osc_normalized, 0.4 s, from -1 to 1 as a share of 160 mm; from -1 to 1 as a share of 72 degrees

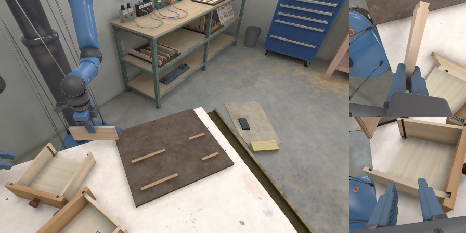R 443 -302 868, 27 72 -64, 94 -35 0, 34. L 477 4 875, 0 1 -100, 81 -59 0, 11. Base. Camera 1145 -55 1511, -57 42 -70, 60 80 0

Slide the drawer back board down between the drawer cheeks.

[0.000, 0.000, 0.000, 0.000, 0.000, 0.000, 0.28, -0.049, -0.540, 0.102, -0.002, -0.002, -0.135, 1.00, 0.000, 0.000, 0.000]
